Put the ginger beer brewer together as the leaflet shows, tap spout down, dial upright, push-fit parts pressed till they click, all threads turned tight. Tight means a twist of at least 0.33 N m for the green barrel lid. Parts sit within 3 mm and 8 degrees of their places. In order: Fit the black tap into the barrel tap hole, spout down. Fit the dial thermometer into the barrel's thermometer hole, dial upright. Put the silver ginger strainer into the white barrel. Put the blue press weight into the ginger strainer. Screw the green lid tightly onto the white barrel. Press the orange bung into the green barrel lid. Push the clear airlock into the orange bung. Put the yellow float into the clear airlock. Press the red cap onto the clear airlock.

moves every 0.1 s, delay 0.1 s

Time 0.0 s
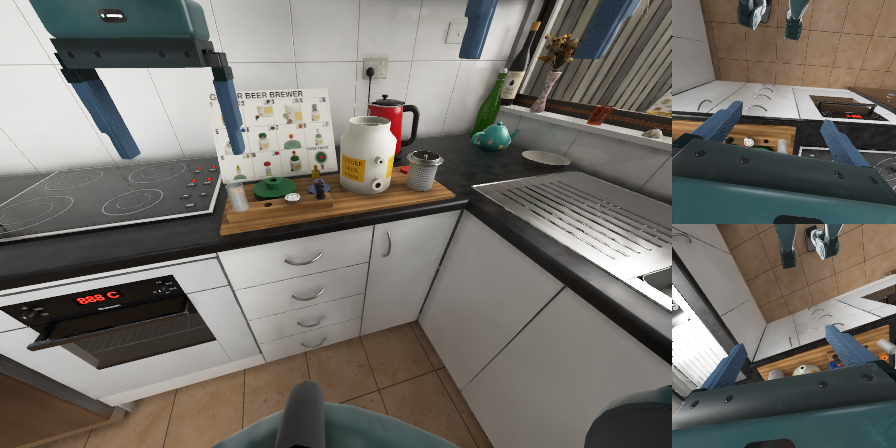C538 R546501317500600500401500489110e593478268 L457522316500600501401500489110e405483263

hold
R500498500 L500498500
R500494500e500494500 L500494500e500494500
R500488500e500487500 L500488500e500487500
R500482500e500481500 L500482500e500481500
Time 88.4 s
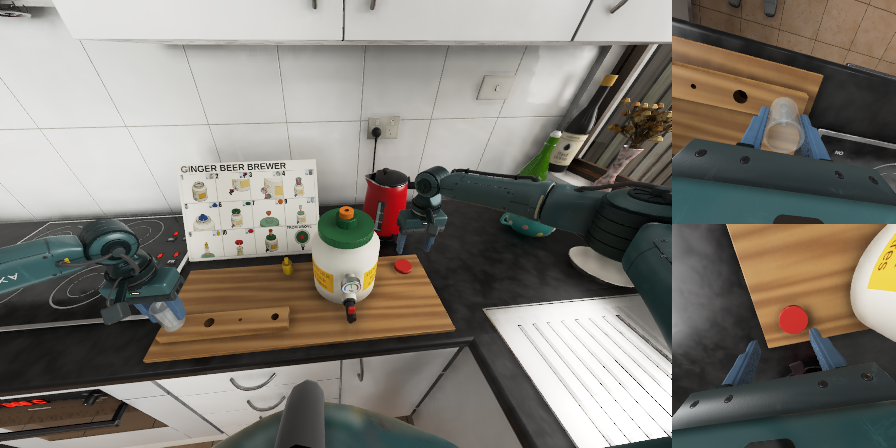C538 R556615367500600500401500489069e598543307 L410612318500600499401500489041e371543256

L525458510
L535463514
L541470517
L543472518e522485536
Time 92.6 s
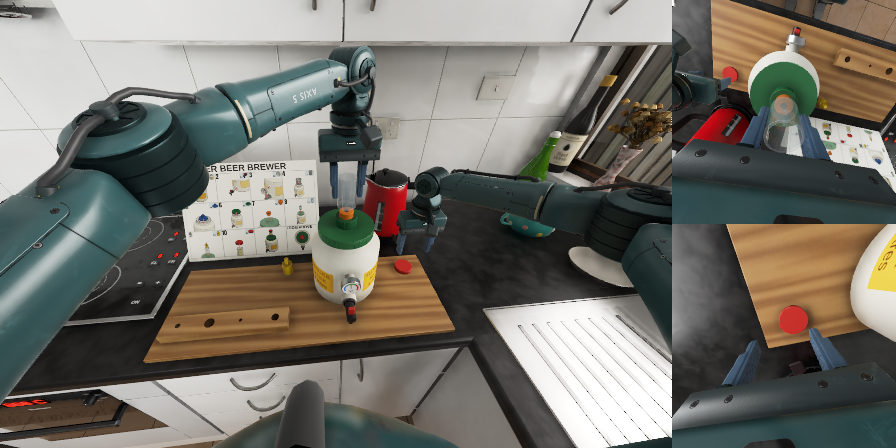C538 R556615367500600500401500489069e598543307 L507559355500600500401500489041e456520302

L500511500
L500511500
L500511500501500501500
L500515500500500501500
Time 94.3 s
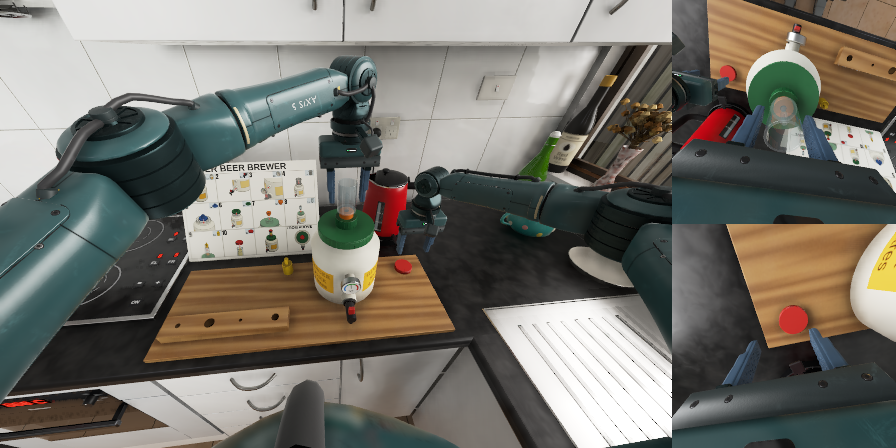C538 R556615367500600500401500489069e598543307 L507561355499600501401499489054e455521302

L496460501
L489457502500499500474
L472477505
L456502508500500500500
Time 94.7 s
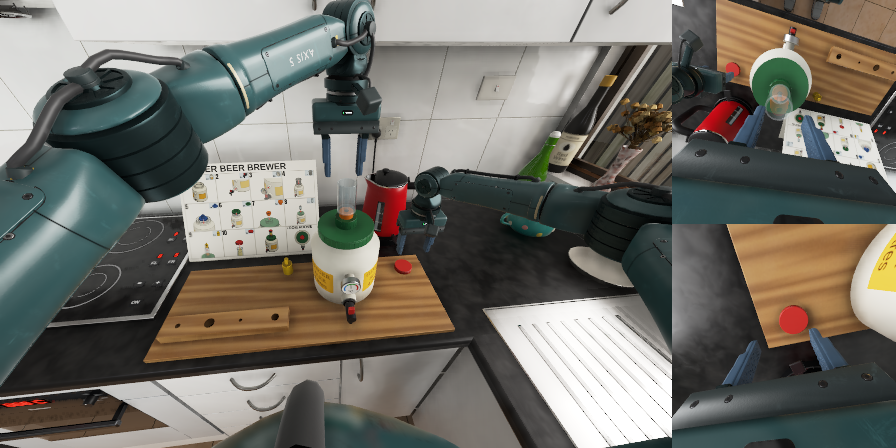C538 R556615368500600500401500489069e597543307 L503545356499600501401500488047e459514299

L447517510
L448521509
L451525508499500500500
L456530507
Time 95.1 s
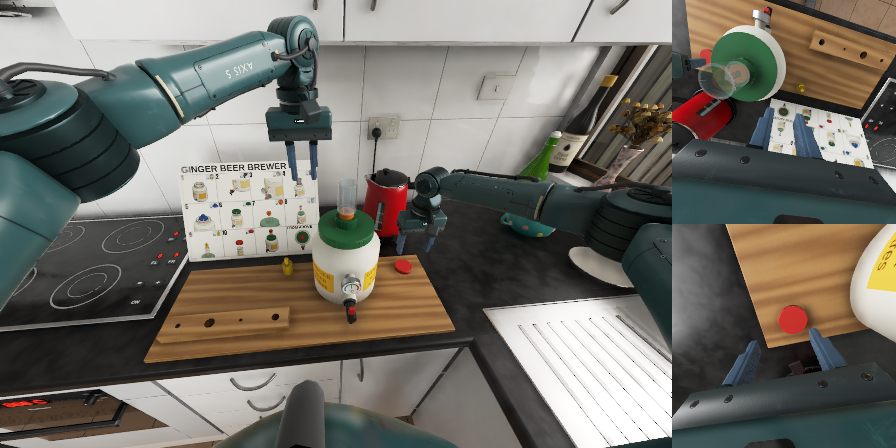C538 R556615367500600500401500489069e598543307 L482552359500600501401500489028e439516302

L463539506
L471546505e472519499
L481550503
L489553501
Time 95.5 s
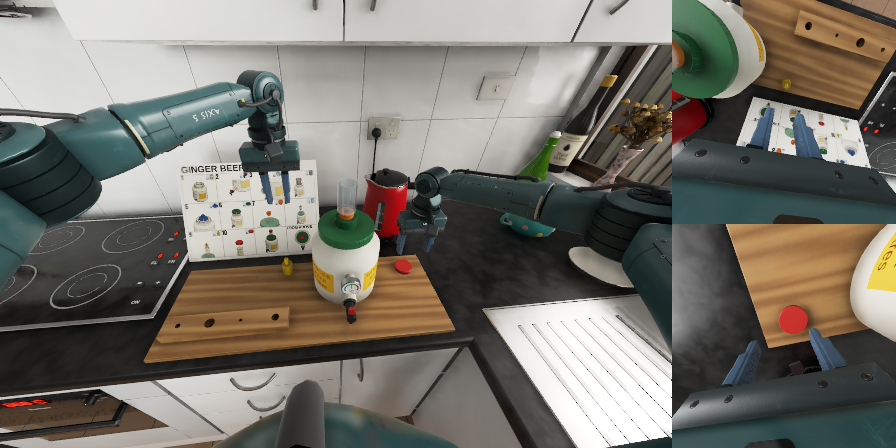C538 R556615367500600500401500489069e598543307 L467570362500600501401500489028e424524301

L496555500
L499554500
L501545500500501500500
L500534500
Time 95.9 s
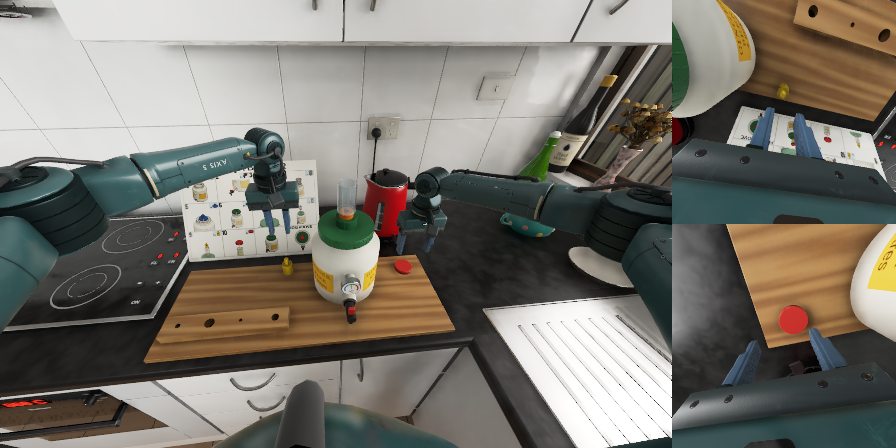C538 R556615367500600500401500489069e598543307 L465593362499600501401499489028e420535302

L500521500
L500512499
hold
L500501500
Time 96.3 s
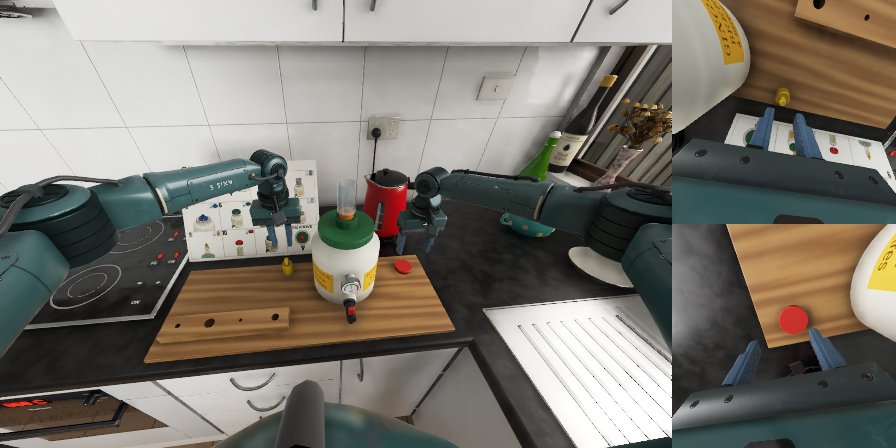C538 R556615367500600500401500489069e598543307 L465601362499600501401499489028e420540302

hold
hold
L500510501504500500500
L500521502508500500500
L499531502509500500500
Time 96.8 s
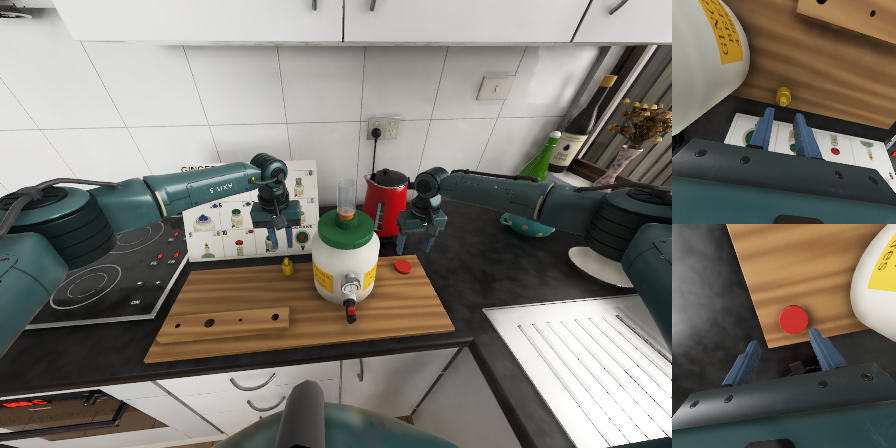C538 R556615367500600500401500489069e598543307 L465604363499600505401500489028e419541302

L499534502508500500500
L500527501
L500516500
L500507500
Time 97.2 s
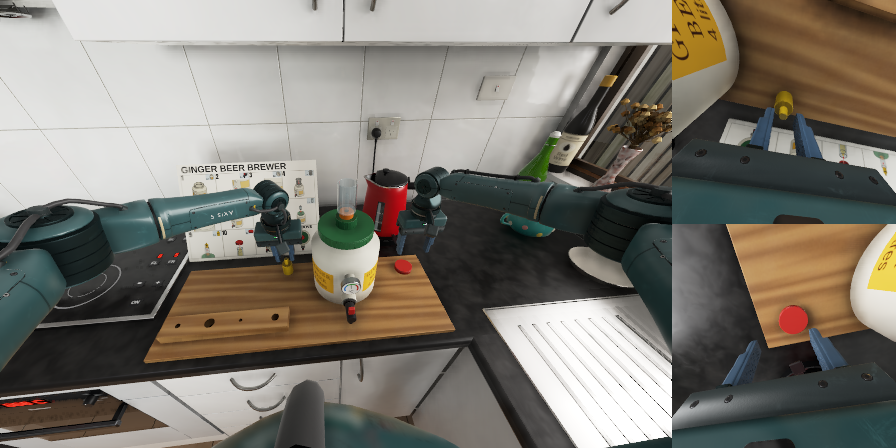C538 R556615367500600500401500489069e598543307 L465616363499599513401500489028e416546301

hold
hold
L500500500500500500480
hold
hold
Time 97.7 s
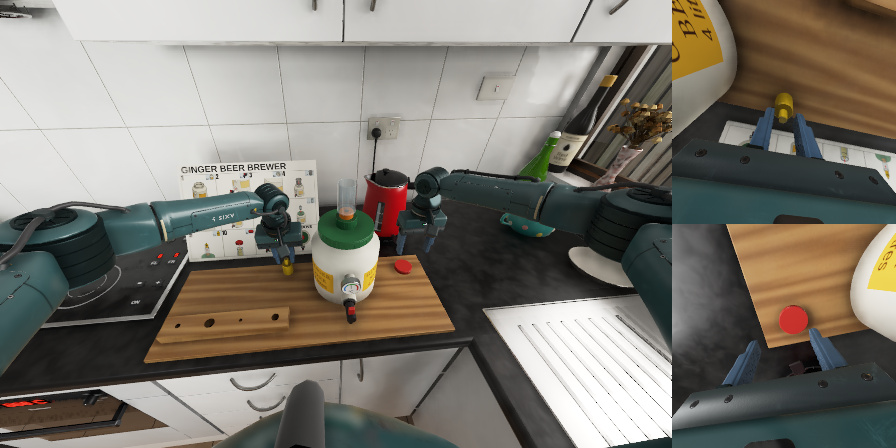C538 R556615367500600500401500489069e598543307 L465617363499599513401500489024e417547301

hold
hold
hold
L500498500500500500497
L500487500500500500497
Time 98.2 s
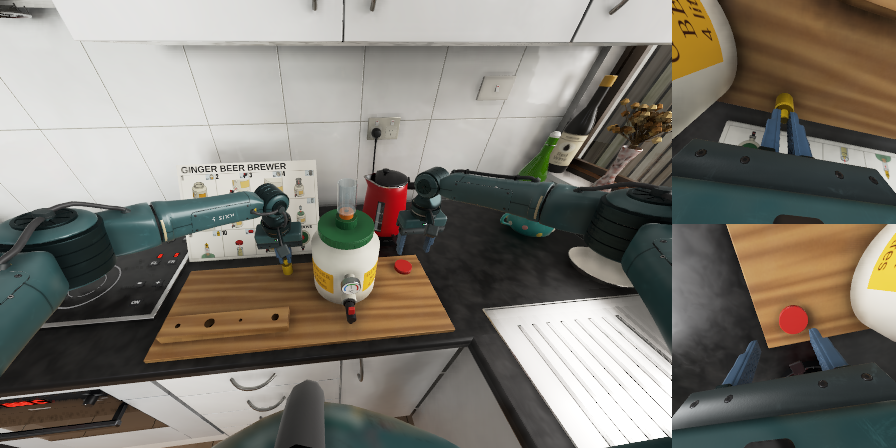C538 R556615367500600500401500489069e598543307 L465617363499599513401500489011e417547301

L500473500500500500497
L500459501
L501451501
L503448500
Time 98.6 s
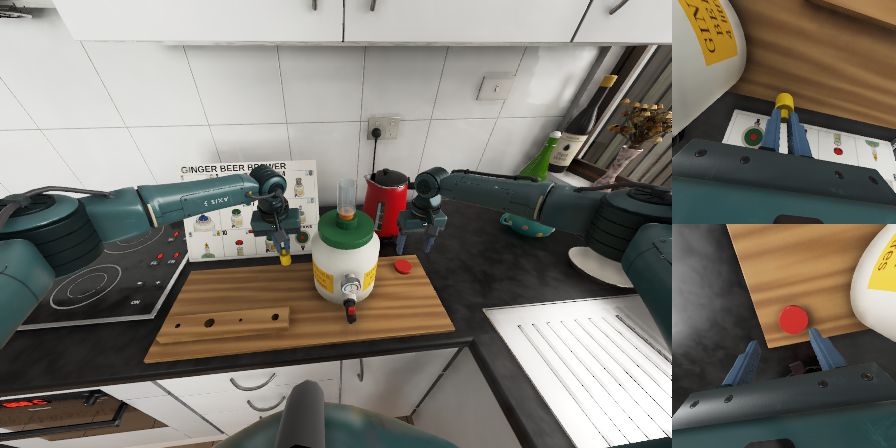C538 R556615367500600500401500489069e598543307 L465604363499599513401501489011e415542301

L505448499
L509448499
L513449498
L517451498
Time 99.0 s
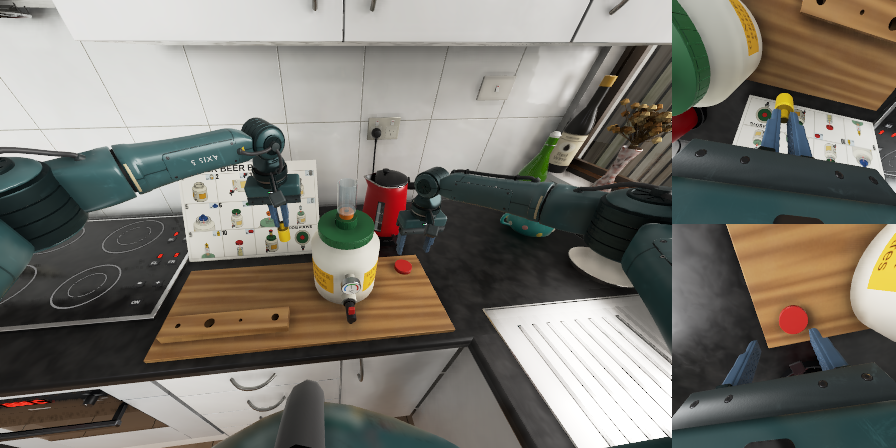C538 R556615367500600500401500489069e598543307 L468581363499599513401501489011e416532300

L521453497
L525454496
L527456496
L529457496
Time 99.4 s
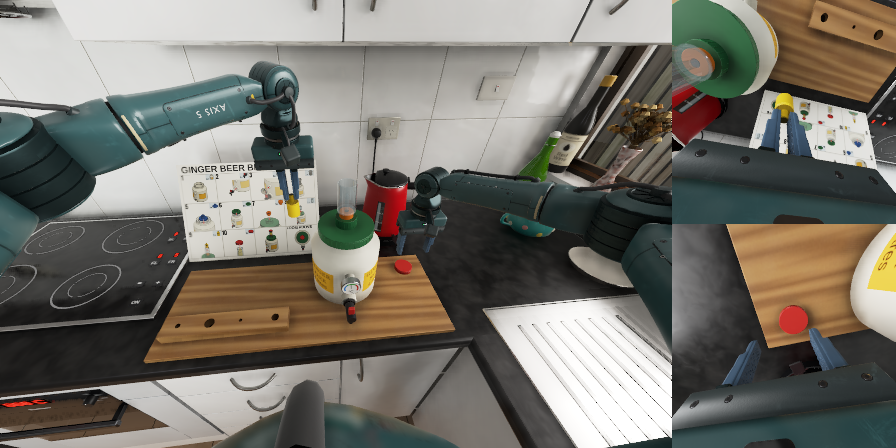C538 R556615367500600500401500489069e598543307 L477561361499599513401501489011e424522301

L531458495
L532457495
L531458495
L531459495
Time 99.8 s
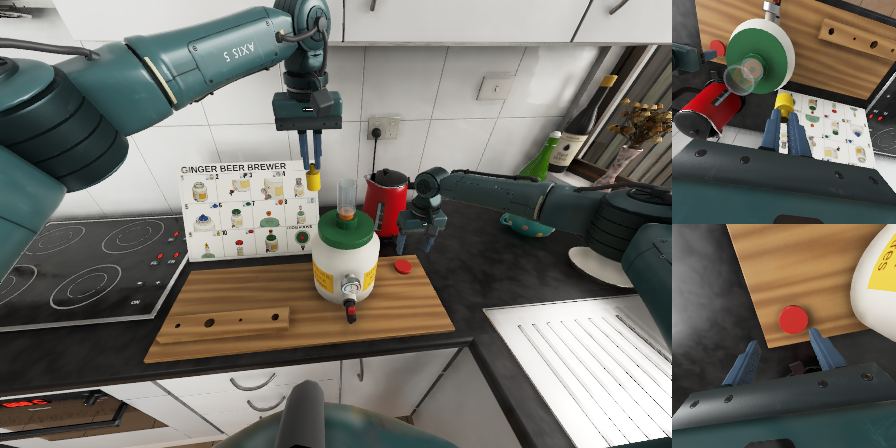C538 R556615367500600500401500489069e598543307 L490543359499599513401501489011e439512300

L531463495
L530481494
L526500494501499500500
L515510498
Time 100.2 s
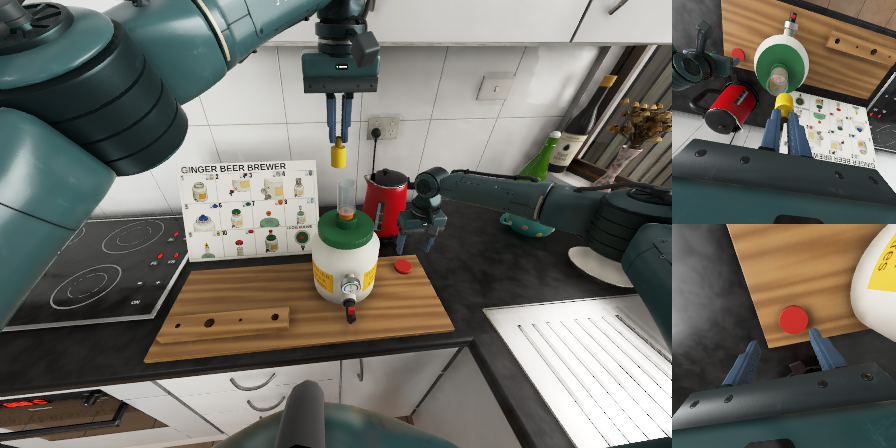C537 R556615368500600500401500489069e597543307 L503531356499599513401500490011e458506296

L506510501
L501507502500500500500
hold
L500501500
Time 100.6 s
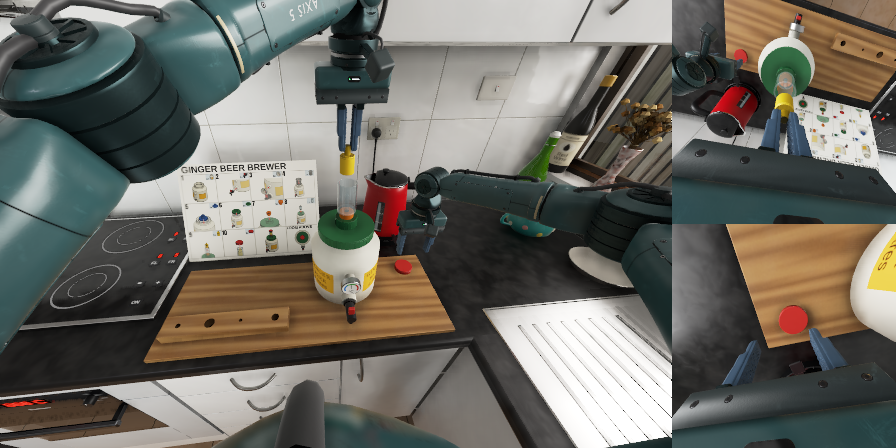C538 R556615367500600500401500489069e598543307 L506535356499599513401500489011e461508296

hold
hold
hold
L501502499
L501505497
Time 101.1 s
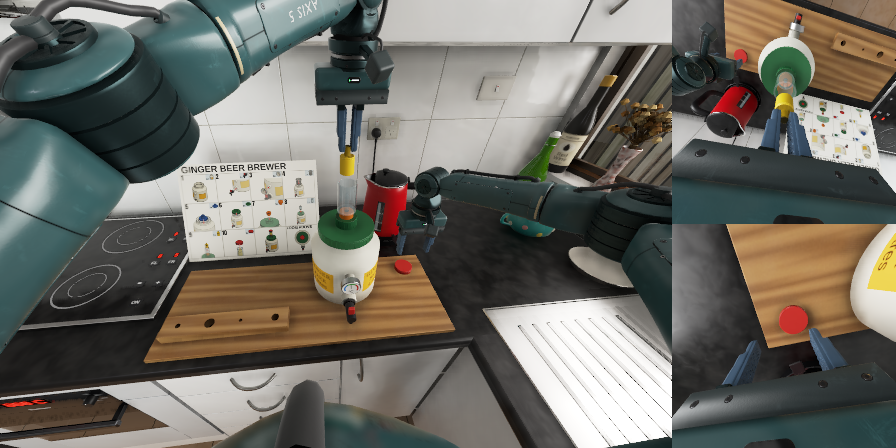C538 R556615367500600500401500489069e598543307 L506535356499599513401500489011e460508296

L501506496
L501507496
L500512498
L500517499
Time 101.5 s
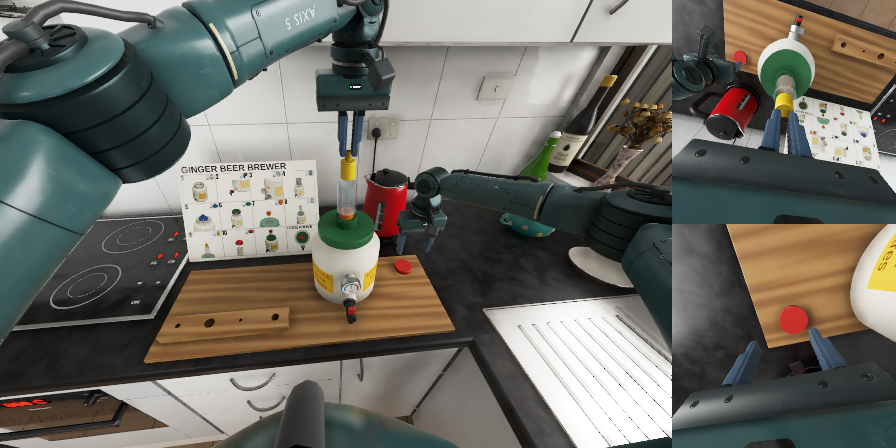C538 R556615367500600500401500489069e598543307 L507537355499599514401500489011e457509297

L500522500
L500524500
L500521500
L500516500e495503502
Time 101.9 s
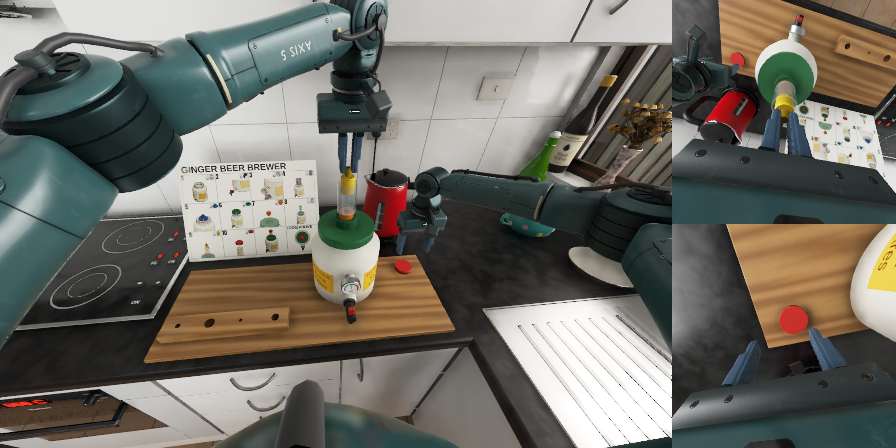C538 R556615367500600500401500489069e598543307 L507546354499599514401500489011e453512300

L500509500
hold
hold
hold
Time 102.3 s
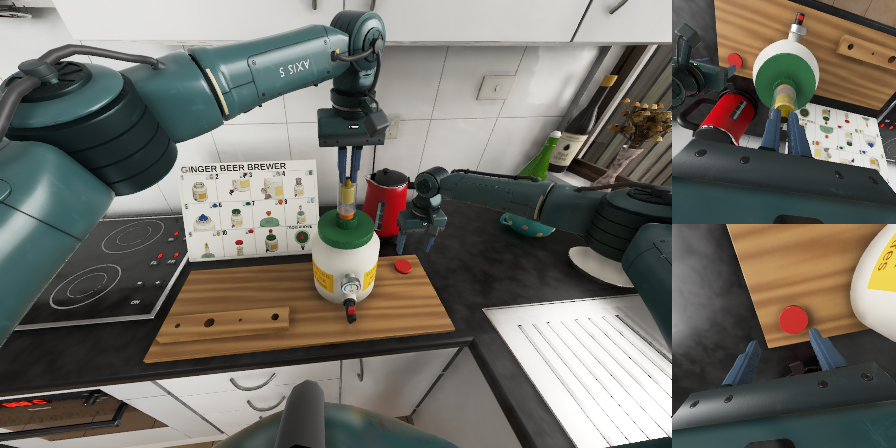C538 R556615367500600500401500489069e598543307 L507550355499599514401500489011e451513300

R492502497 L500500500
R484506494
R486516494
R495527498
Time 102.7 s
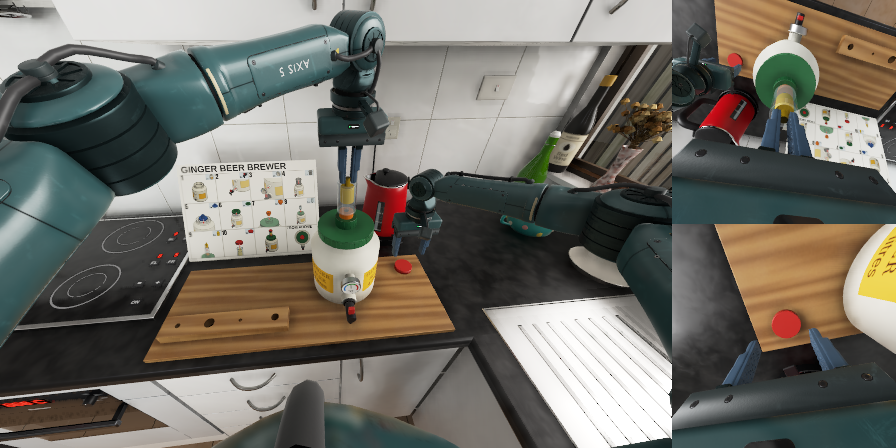C538 R552617366500600500401500489069e597544308 L507550355499599514401500489011e451513300

R500530500
R500528500
R500520500
R500512500
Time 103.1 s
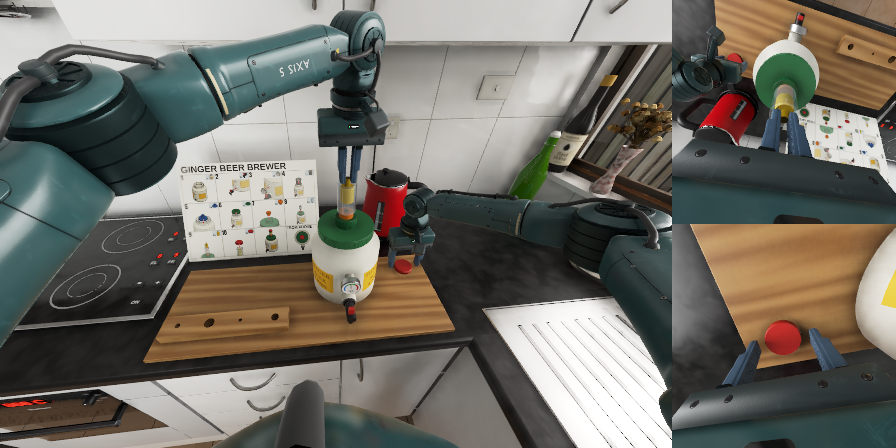C538 R551629365500600500401500489069e594550308 L507550355499599514401500489011e451513300

R500505501
hold
hold
R500500500500500500466 L500500500500500500510
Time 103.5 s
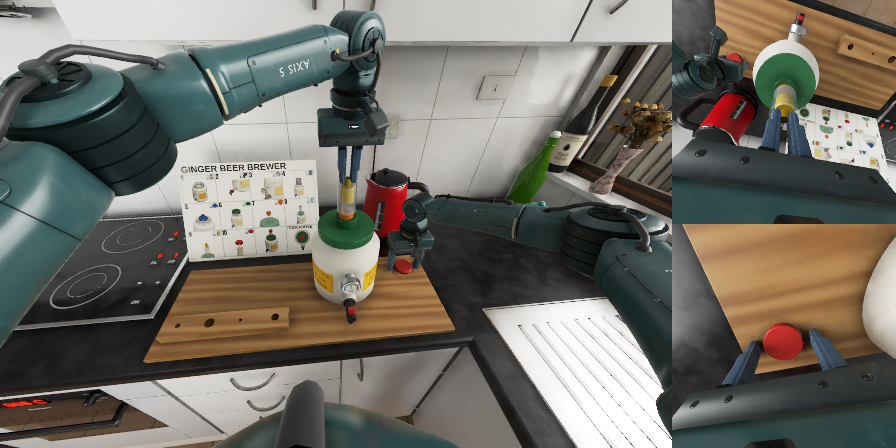C538 R551631366500600500401500489069e594551308 L507550355499599514401500489011e451513300

hold
hold
hold
hold
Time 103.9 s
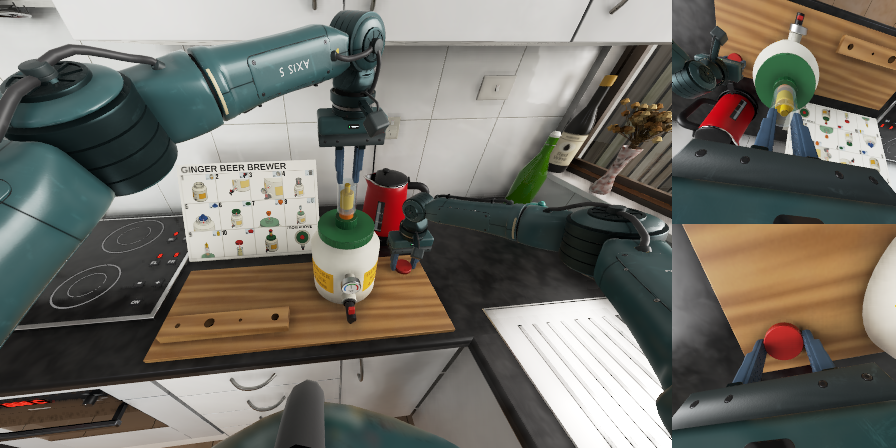C538 R551631366500600500401500489051e594551308 L507550355499599514401500489021e451513300

hold
R500497500 L500498500
R500486499 L498488499
R500472499e506484499 L494478496
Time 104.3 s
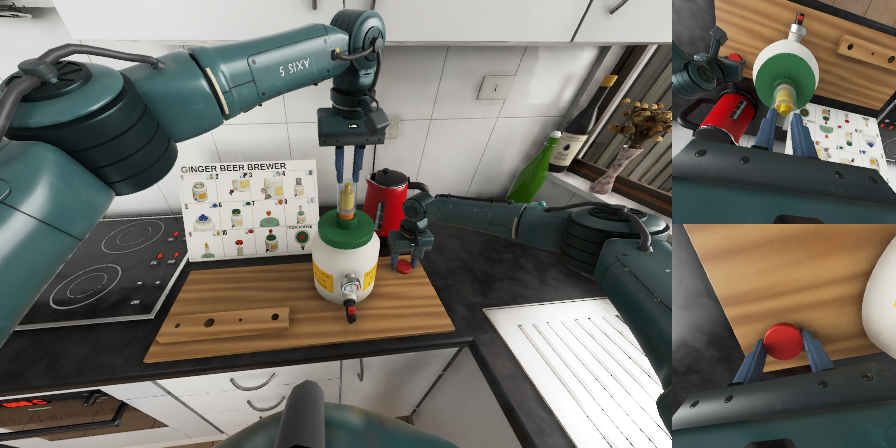C538 R551630366500600500401500489050e594551308 L507549355499599513401500489021e451513300

R500457500e506477499 L482479486499500500500
R500448499e506476498 L468486476497500500500
R499444499e505475498 L459492472497500500500
R498446499 L458497471497500500500
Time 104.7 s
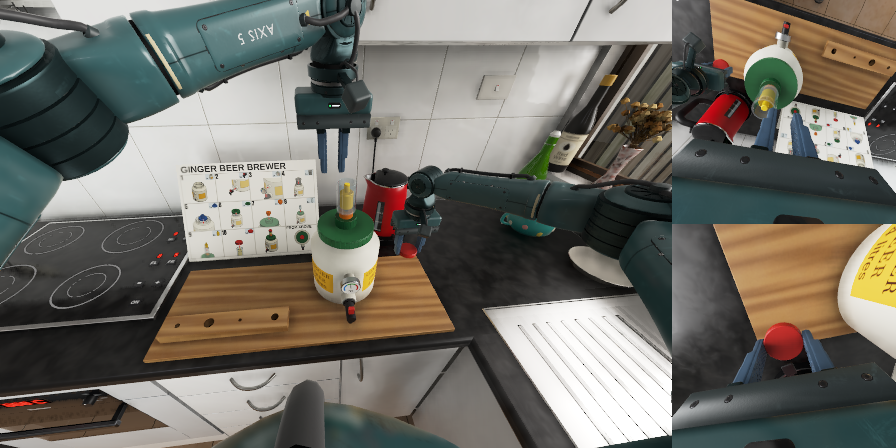C538 R551611366500600500401500489050e597543308 L497542348499599511401500489021e442509299

R497445499 L459498470496500500500
R494446498 L459499469496500500500e453493484
R488447497 L459498469496500500500e455492480
R482449495 L459498469496500500500e458497480
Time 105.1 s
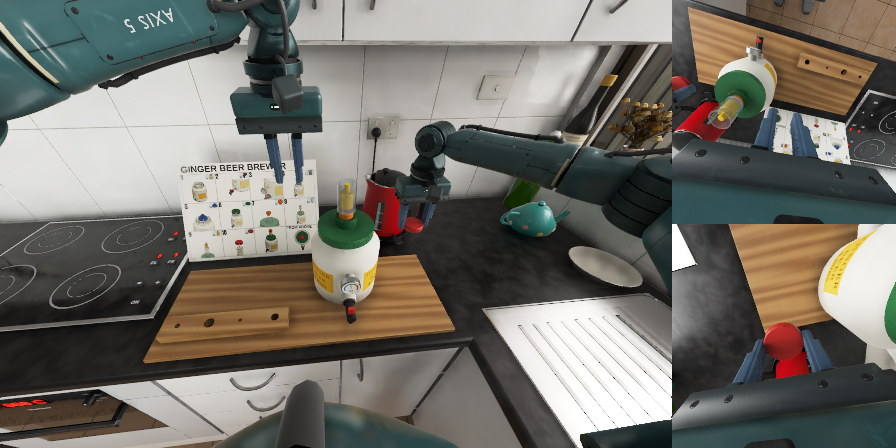C538 R549587365500600500401500489050e597533307 L479541335499600508401500489021e420507294

R475451494 L458498470496500500500e459497477
R471454493 L460498471496500500500e462495473
R466457491 L466499475496500500500e469498476
R463461491 L475499481497500500500
